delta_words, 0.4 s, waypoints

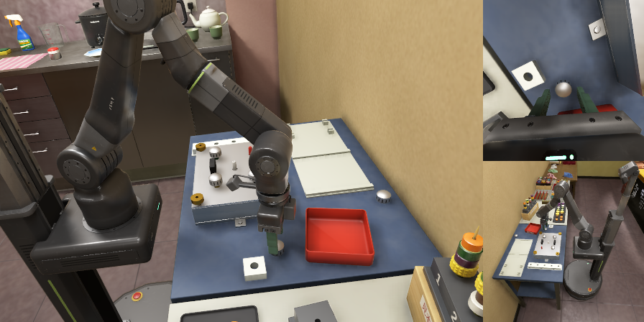R 21 574 547, 0 100 1, 27 0 96, 52. Base. Camera 608, -5 54 84, 100 10 0

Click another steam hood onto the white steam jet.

R down 24 cw 1 close 40 B500500500
